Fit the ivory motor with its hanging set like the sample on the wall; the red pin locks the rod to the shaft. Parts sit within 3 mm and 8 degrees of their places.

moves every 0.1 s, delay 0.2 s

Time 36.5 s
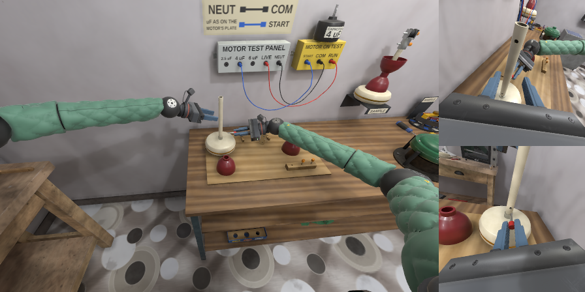C542 R518640428403523505495457590013e645613322 L493612420588537530533499405046e349565325 E494541

L503530468502512491500
L504533465501512490500
L505534464501513490500
L505536463502514490500
L505534465502513490500
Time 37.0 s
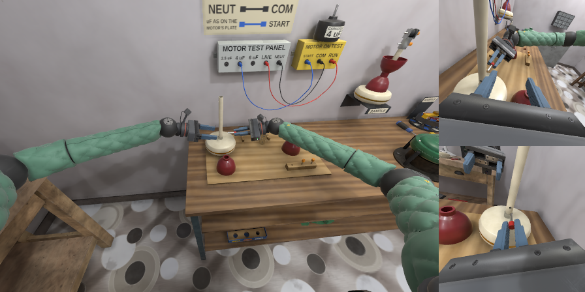C542 R518640428403523505495458590013e645613322 L494626405596524513514498401062e347592316 E494541

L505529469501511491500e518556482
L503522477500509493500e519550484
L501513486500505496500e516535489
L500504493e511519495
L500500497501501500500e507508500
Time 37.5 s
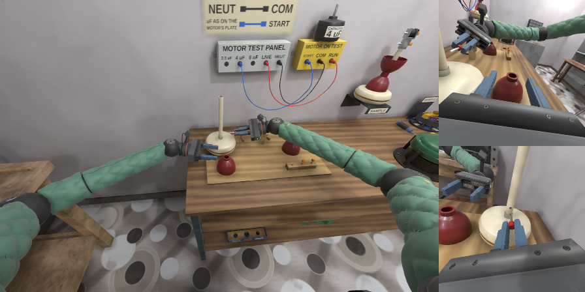C542 R518640428403523505495458590013e645613322 L496643390599509493493499400062e353624304 E494542

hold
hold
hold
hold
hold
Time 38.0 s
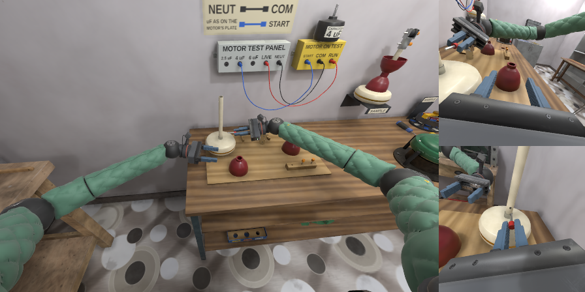C542 R518640428403523505495458590013e645613322 L497643389599509492492500400062e354626303 E494541

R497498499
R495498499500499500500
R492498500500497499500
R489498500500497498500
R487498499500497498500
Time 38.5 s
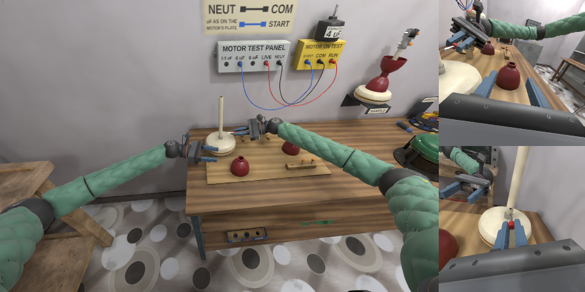C542 R517640428403523504494458590013e644613323 L497643389599509492492500400062e354626303 E494541

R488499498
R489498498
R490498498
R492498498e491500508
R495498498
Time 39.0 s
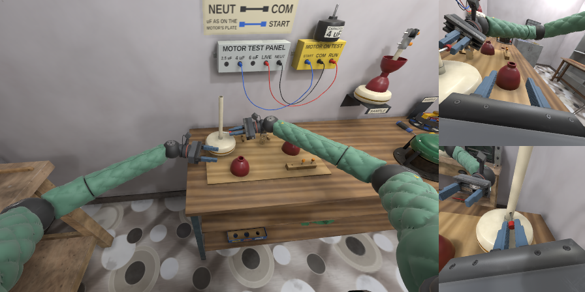C542 R511640428403525501490458590013e641613327 L497643389599509492492500400062e354626303 E494541

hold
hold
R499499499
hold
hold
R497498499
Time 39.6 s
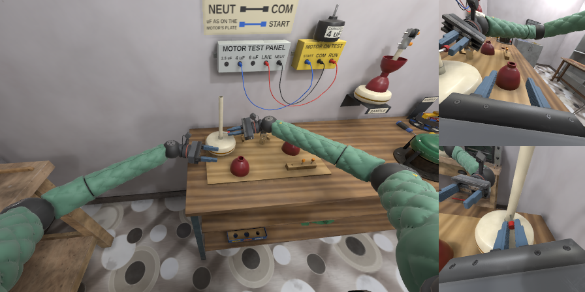C542 R509640428403525501490458590013e640612328 L497643389599509492492500400062e354626303 E494541

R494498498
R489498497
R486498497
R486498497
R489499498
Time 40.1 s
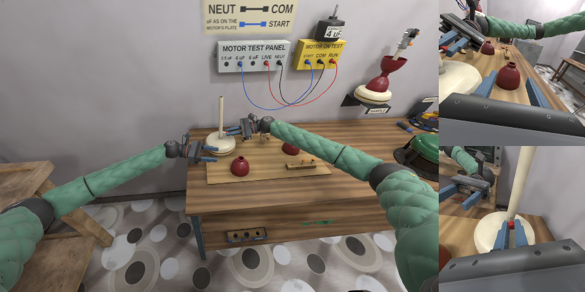C542 R506640428403525501490458590013e638613329 L497643389599509492492500400062e354626303 E494541

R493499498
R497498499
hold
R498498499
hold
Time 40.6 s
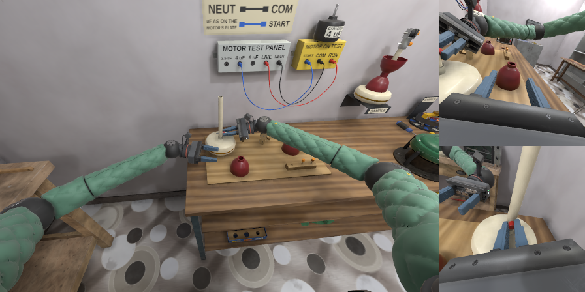C542 R503640428403525501490458590013e637613330 L497643389599509492492500400062e354626303 E494541

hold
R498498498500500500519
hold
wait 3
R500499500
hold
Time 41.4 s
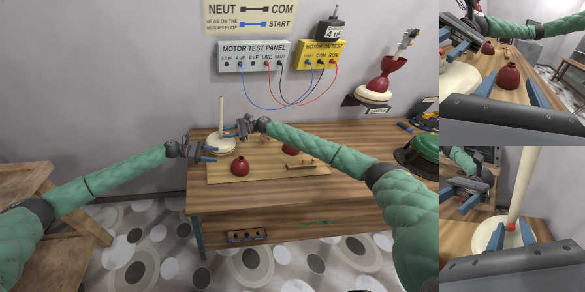C542 R502640427403525501490458590032e637613330 L497643389599509492492500400062e354626303 E494541

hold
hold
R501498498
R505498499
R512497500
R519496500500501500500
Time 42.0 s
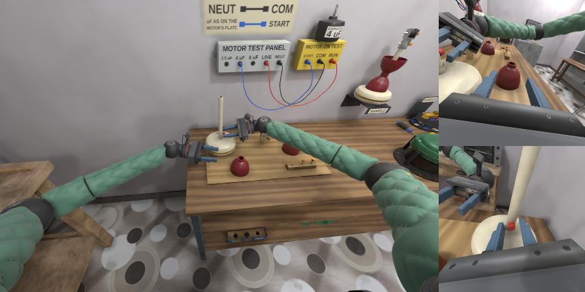C542 R504640428403525501490458590032e637613329 L497643389599509492492500400062e354626303 E494541

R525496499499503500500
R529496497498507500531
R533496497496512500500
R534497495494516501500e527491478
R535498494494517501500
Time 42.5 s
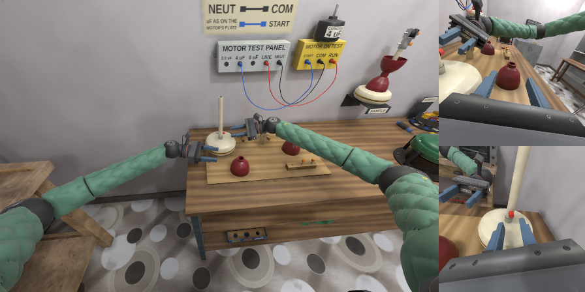C542 R517639427404525510499461592050e647611321 L497643389599509492492500400062e354626303 E494541

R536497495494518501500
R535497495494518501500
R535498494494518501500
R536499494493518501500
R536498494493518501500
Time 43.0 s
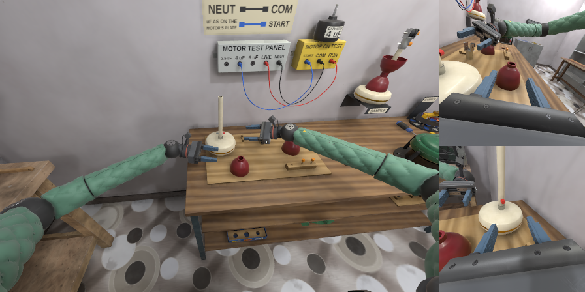C542 R536638425411526538531472591063e664602307 L496643390599509492492500400062e353626303 E494541

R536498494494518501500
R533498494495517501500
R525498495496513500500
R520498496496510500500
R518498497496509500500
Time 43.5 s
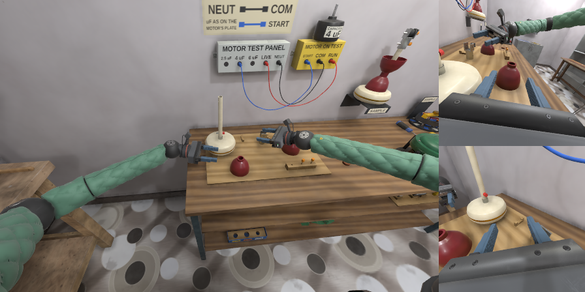C542 R554638423426530560557482580063e675586298 L496643390599509492492500400062e353626304 E494541

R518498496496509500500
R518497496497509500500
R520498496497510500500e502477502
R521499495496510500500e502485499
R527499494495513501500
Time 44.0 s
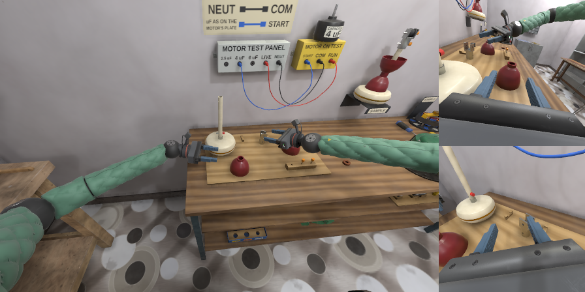C542 R565638421437534570571488570063e678569297 L496643390599509492492500400062e353626304 E494541

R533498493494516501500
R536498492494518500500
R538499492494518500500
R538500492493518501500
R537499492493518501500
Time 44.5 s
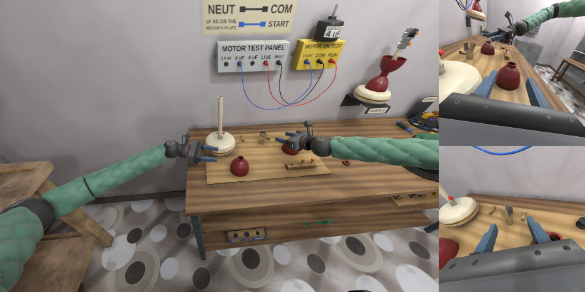C542 R583638418459541581588495547063e682559290 L496643390599509492492500400062e353626304 E494541

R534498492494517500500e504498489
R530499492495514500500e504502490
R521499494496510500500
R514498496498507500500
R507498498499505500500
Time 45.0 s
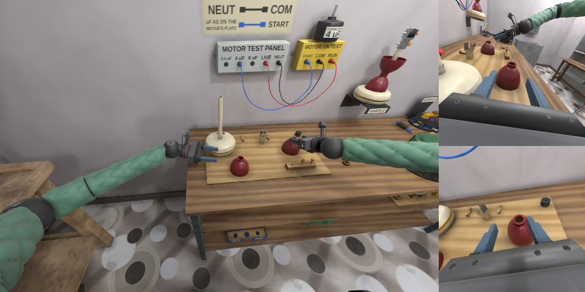C542 R599639415480549585597500523063e685558282 L496643390599509492492500400062e353626304 E494541

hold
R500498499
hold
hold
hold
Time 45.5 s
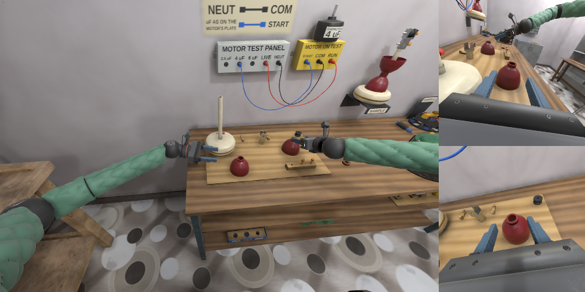C542 R602639415484550585598500518063e686558281 L496643390599509492492500400062e353626304 E494541

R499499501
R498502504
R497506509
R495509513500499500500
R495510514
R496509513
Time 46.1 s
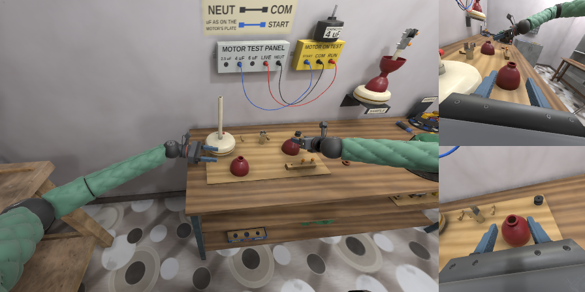C542 R601642419484550585598500519063e684558286 L496643390599509492492500400062e353626304 E494541

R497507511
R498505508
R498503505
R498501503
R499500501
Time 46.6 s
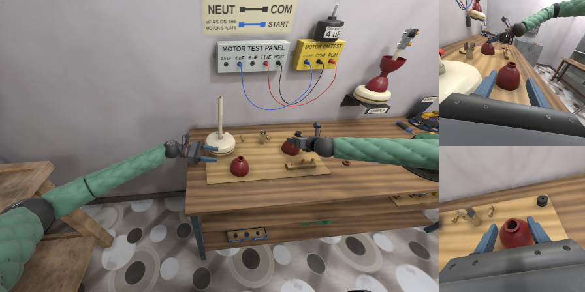C542 R600646424484550585598500519063e681559291 L496643390599509492492500400062e353626304 E494541

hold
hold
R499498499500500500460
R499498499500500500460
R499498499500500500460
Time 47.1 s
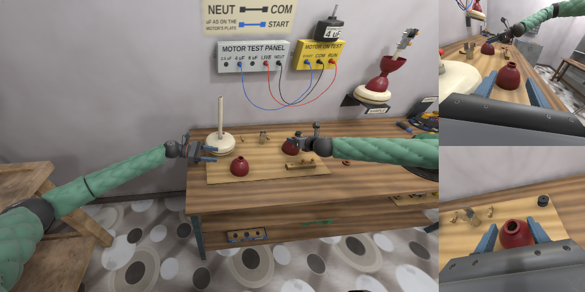C542 R600647425484550585598500519063e681559292 L496643390599509492492500400062e353626304 E494541

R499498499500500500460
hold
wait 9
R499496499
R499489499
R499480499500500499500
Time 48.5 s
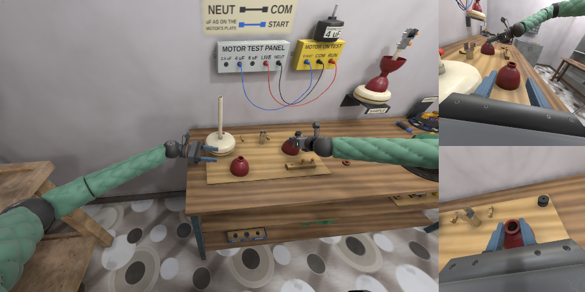C542 R599647425484550585598500519032e681559293 L496643390599509492492500400062e353626304 E494541

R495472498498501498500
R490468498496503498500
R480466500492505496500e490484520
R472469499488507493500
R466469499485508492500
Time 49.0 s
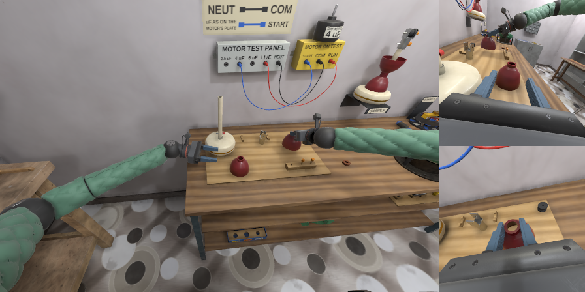C542 R597635425487554583599499516032e681555292 L496643390599509492492500400062e353626304 E494541

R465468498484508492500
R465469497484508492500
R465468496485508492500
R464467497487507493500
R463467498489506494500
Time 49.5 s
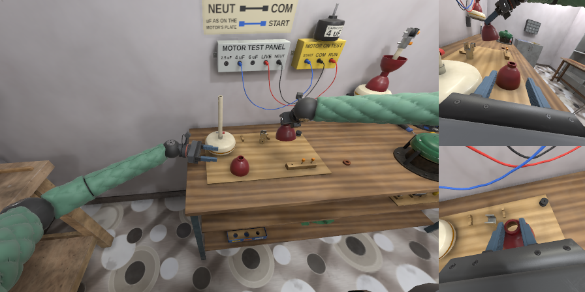C542 R578618424509576564599486503032e668537313 L496642390599509492492500400062e353626304 E494541

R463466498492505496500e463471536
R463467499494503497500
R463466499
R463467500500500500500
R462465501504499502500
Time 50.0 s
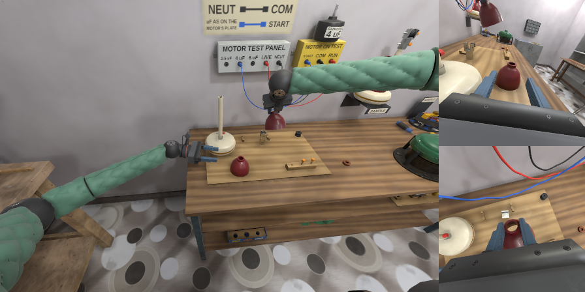C542 R561603423518584552598479498032e654525326 L497643389599509492492500400062e354626303 E494541

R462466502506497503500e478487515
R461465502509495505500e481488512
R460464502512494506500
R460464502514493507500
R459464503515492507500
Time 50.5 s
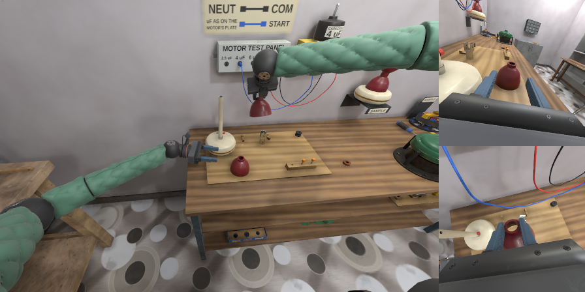C542 R539584425510577563599486502032e644515332 L497643389599509492492500400062e354626303 E494541

R460464503515491508500
R461465503515491508500e489500509
R463469502514493507500e488499510
R466475501512494506500
R471484501508496504500
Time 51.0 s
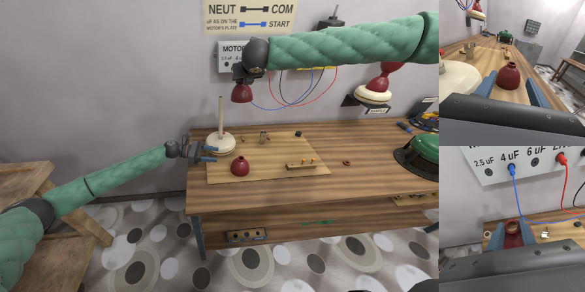C542 R518566427490558581599497514032e639514335 L497643389599509492492500400062e354626303 E494541

R475490501505497502500
R479497501503498501500
R481502500
R484503500
R486502499
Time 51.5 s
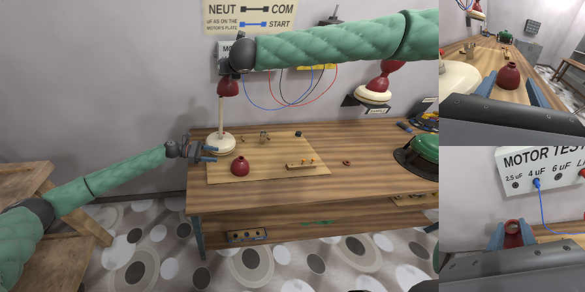C542 R505563428484550585598500519032e632514341 L497643389599509492492500400062e354626303 E494541

R489501499
R493501499
R497500499
R499499499
hold
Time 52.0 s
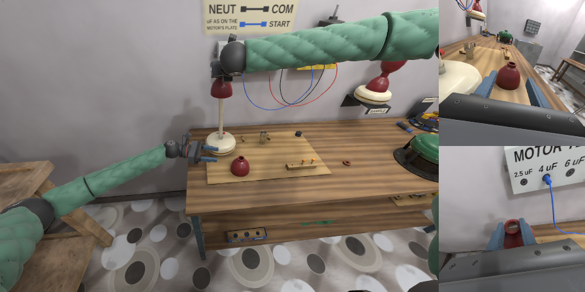C542 R500564428484550585598500519032e628514344 L497643389599509492492500400062e354626303 E494541

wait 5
R501498498 L502499498500498500500
L505499497500495500500e505512495
L509499495500491500500e505518489
L513498494500487500500e503515488
L516498493500484500500e499508491
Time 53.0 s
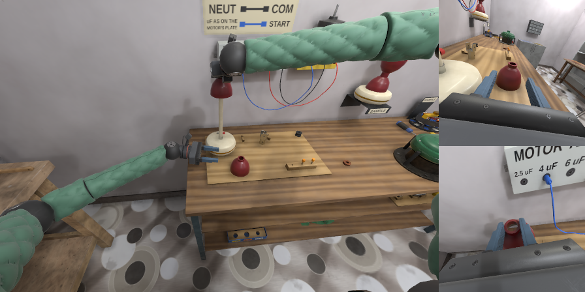C542 R500564428484550585598500519032e628514344 L498643389600509497497500400062e354627302 E494541

R500499499 L518499492500481500500e497503494
L518499492500480500500e497497500
L518498492500480500500e496486509
L518499491500481500500
L517498491500481499500e502463532
